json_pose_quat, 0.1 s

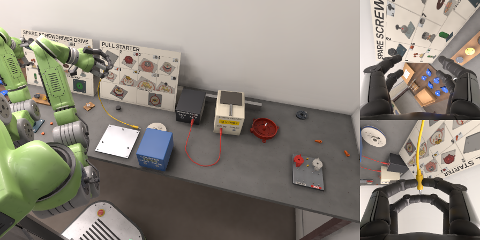R 526 162 321, 73 -23 -65, 43 89 17, 5, tips 18 -10 130, 18 10 130, -18 5 129, -18 -5 129. L 385 638 245, 38 49 -79, -49 -62 -62, 75, tips 18 46 147, 18 -45 147, -18 -46 147, -18 45 147. Base. Camera 80 -572 981, 48 39 -79, 62 -79 -2
{"right": {"position": [0.526, 0.162, 0.321], "rotation": [0.420, 0.239, 0.875, -0.015], "gripper": 0.005, "thumb": [0.018, -0.010, 0.130], "index": [0.018, 0.010, 0.130], "middle": [-0.018, 0.005, 0.129], "ring": [-0.018, -0.005, 0.129]}, "left": {"position": [0.385, 0.638, 0.245], "rotation": [0.309, -0.894, 0.308, -0.104], "gripper": 0.075, "thumb": [0.018, 0.046, 0.147], "index": [0.018, -0.045, 0.147], "middle": [-0.018, -0.046, 0.147], "ring": [-0.018, 0.045, 0.147]}, "base": [0.000, 0.000, 0.000]}

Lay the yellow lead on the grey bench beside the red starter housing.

{"right": {"position": [0.524, 0.142, 0.366], "rotation": [0.469, 0.183, 0.864, -0.018], "gripper": 0.000, "thumb": [0.018, 0.007, 0.117], "index": [0.018, -0.017, 0.110], "middle": [-0.018, -0.019, 0.110], "ring": [-0.018, 0.019, 0.109]}, "left": {"position": [0.384, 0.638, 0.245], "gripper": 0.076, "index": [0.018, -0.046, 0.147], "ring": [-0.018, 0.046, 0.147]}}
